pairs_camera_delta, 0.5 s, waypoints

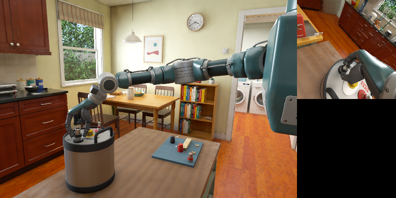R -264 130 716, -2 100 5, -100 -3 3, 28, tips 15 25 124, 24 68 126, 6 68 125, -10 39 64, -22 39 58. Base. Camera 1310, 2 -98 -19

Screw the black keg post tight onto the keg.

position x=-2 y=+0 z=+2 rotation rx=+0.8 ry=-35.1 rz=-6.3 grip=-4 thumb thumb_x=+0 thumb_y=+3 thumb_z=+0 index index_x=+0 index_y=-4 index_z=+0 middle middle_x=+0 middle_y=-3 middle_z=+0 ring ring_x=+0 ring_y=+1 ring_z=+2 little little_x=+1 little_y=+0 little_z=+1
